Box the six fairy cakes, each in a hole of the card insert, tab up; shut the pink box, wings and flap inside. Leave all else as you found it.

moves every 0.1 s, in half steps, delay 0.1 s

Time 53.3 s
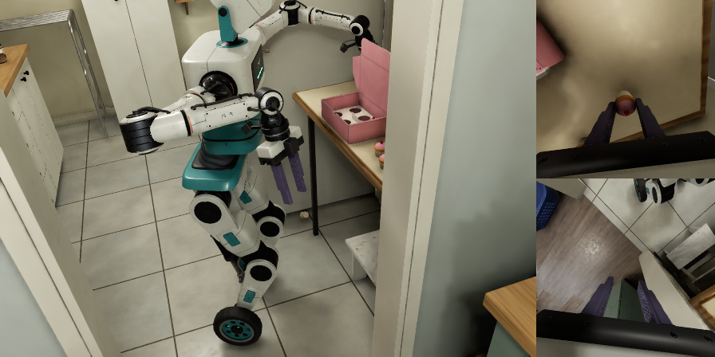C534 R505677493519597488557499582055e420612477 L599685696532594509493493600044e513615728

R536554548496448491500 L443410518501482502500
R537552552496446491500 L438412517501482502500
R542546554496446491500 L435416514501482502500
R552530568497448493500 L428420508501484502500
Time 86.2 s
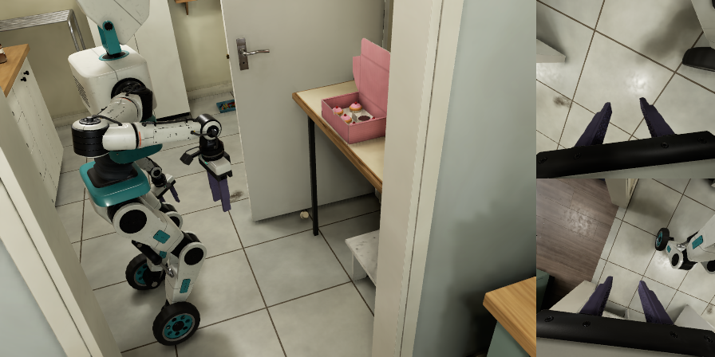C534 R447706528500600500447500585055e382621494 L347842714511597520441522423061e314710673

R500538500e500538500 L500538500e500540500
R500538500e500538500 L502538499e500540500
R500538500e500540500 L498538501e499540498
R500540500e500540500 L500540500e500540500
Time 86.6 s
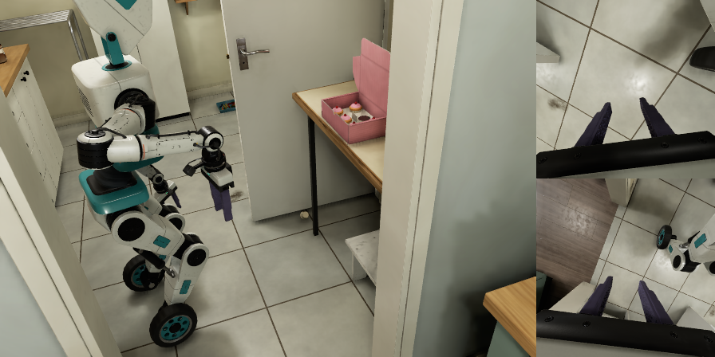C534 R447715528500600500447500585055e382629494 L347851714511597520441522423061e314719674

R500540500e500540500 L499540498e500540500
R500538500e500540500 L500538500e500540500
R500536500e500538500 L500536500e497538499
R500530500e498538501 L500532500e492538495
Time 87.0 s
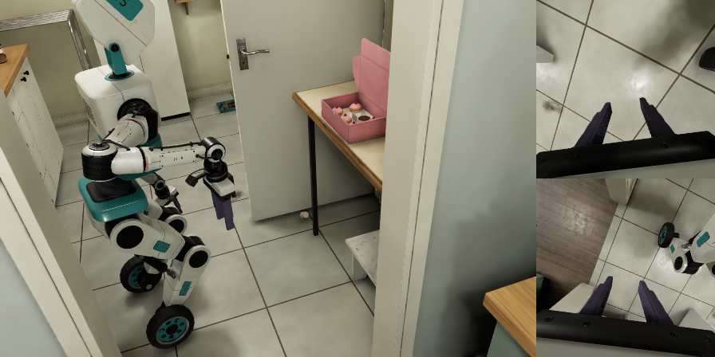C534 R447724528500600500447500585055e382638494 L347859714511597520441522423061e314727674

R500520500e496532501 L500520500e484530491
L500506500e489514494
R500500500
hold
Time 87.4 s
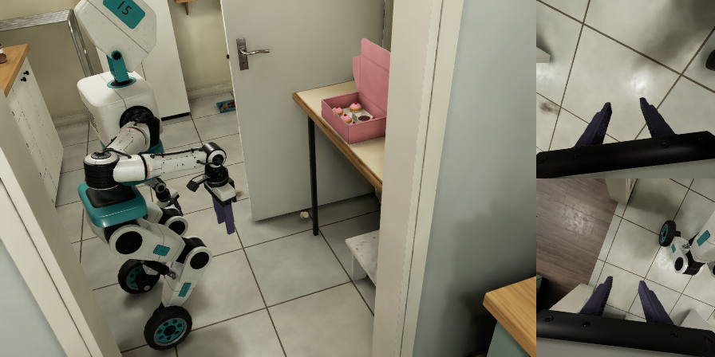C534 R447727528500600500447500585055e382644494 L347863714511597520441522423061e312733672

hold
hold
B504500499
B510500496
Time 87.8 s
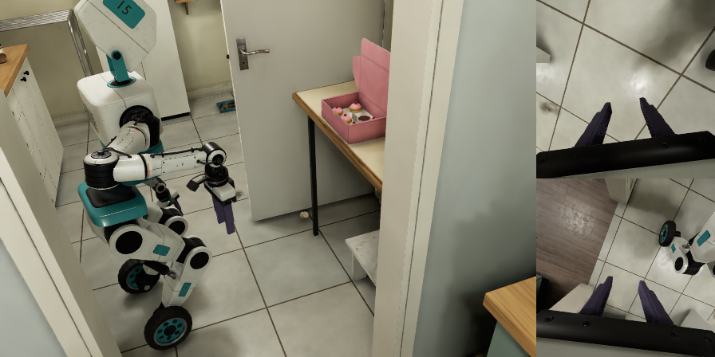C534 R447727528500600500447500585055e382644494 L347863714511597520441522423061e312733672

B518500493
B526500490
B533499487
B540499485
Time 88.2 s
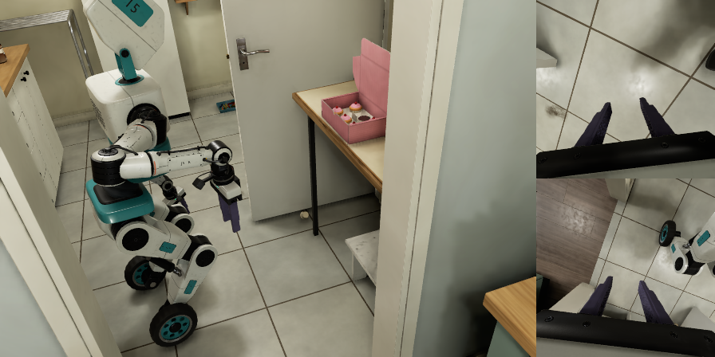C534 R453727530500600500449500586055e386644497 L358863719512597520439523424061e319733677

B546499482
B551499480
B556499478
B560499477
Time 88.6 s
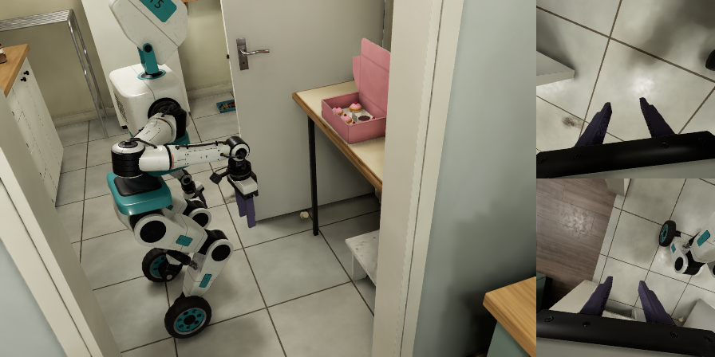C534 R466727534500600500454500589055e396644505 L382863729513597519435523428061e340733688

R500500500 B564499475
B567499474
B569498473
B570498473
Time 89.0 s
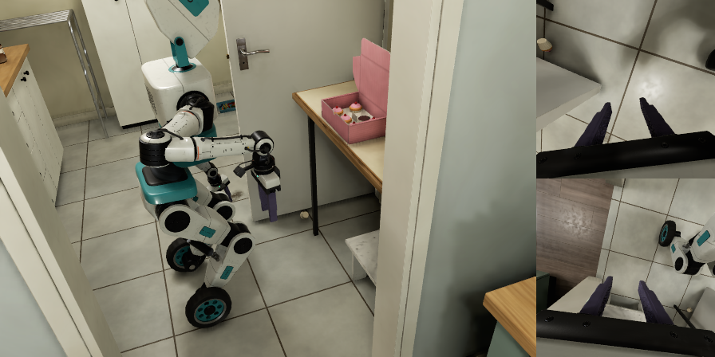C534 R484727540500600500461500592055e412644515 L415863740514597518429522433061e370733702

B570498473
B569498473
B567498474
B565499475
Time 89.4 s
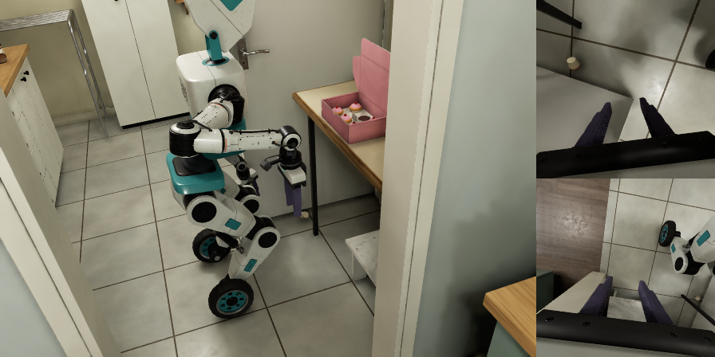C534 R505727544500600500469500595055e431644525 L453863749515597516424522439061e404733715

B562499476
B558499477
B554499479
B548499481
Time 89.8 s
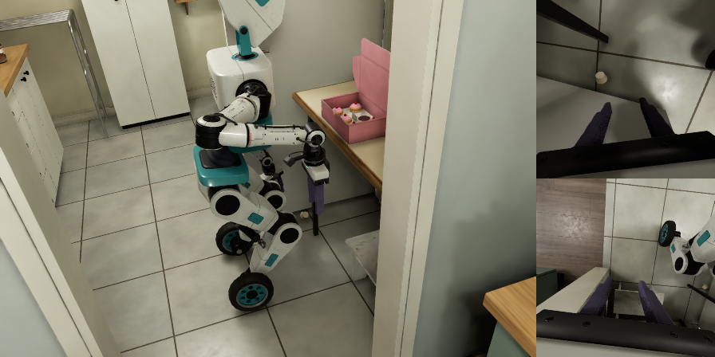C534 R522727546500600500476500597055e448644533 L485863754517597515419522445061e436733724

B542499484
L500500500500500500500 B535499487
B529500489
B522500491
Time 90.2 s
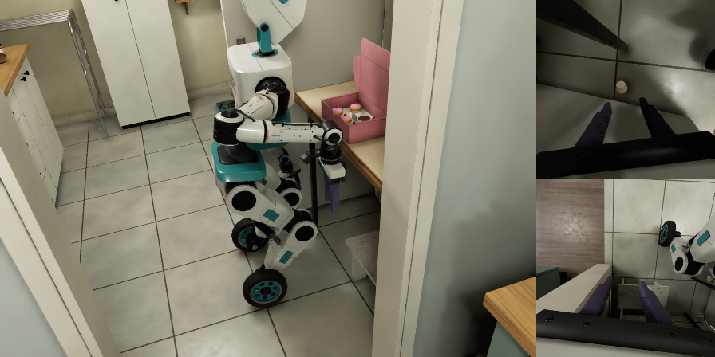C534 R534727546500600500481500598055e460644537 L507863756517597514417522449061e458733729

B514500494
hold
hold
hold
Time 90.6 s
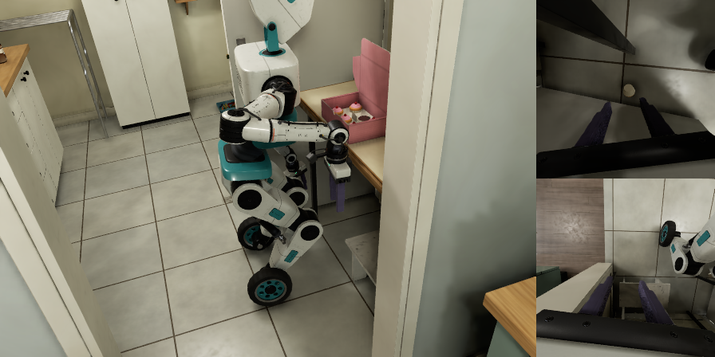C534 R538727546500600500482500598055e464644539 L513863757517597514416522450061e466733731

hold
hold
L501488508
L504474516499502503500
L503468518
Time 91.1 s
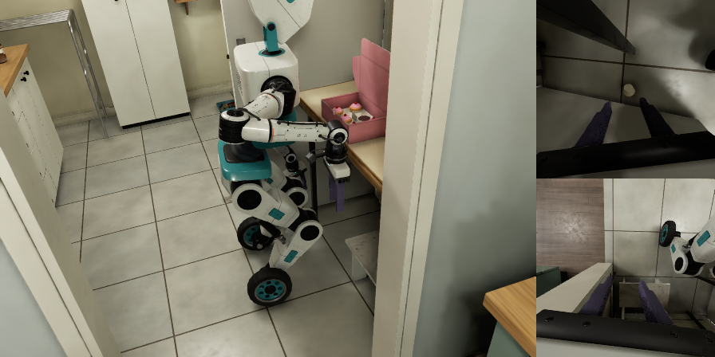C534 R537727546500600500482500598055e464644539 L513862757517597514416522450061e464733731

L505466519499502503500
L503468520
L506468521501502502500
L503468518501502504500
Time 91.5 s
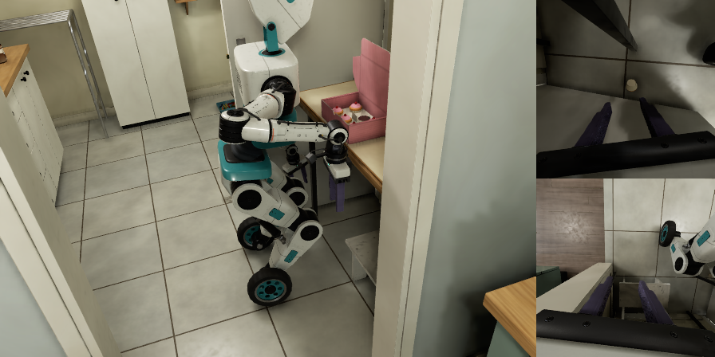C534 R537727546500600500482500598055e464644539 L515854762516598513415520451061e459732733

L505470518
L502484512
hold
hold
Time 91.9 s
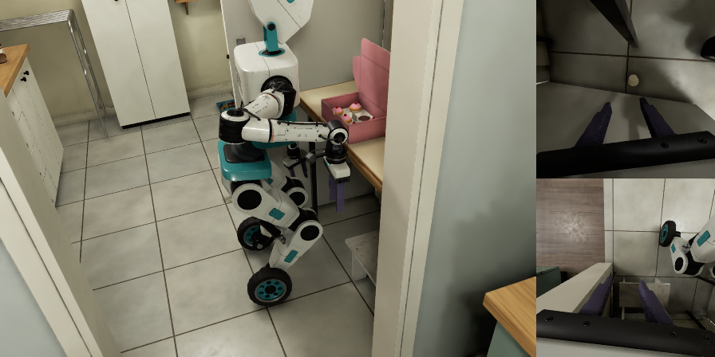C534 R537727546500600500482500598055e464644539 L515849765514598514414519452061e455731734

hold
hold
R500506500 L500506500
R500516500e500516500 L500516500498500501500e500514506
R500526500e500530500 L500526500e496528506
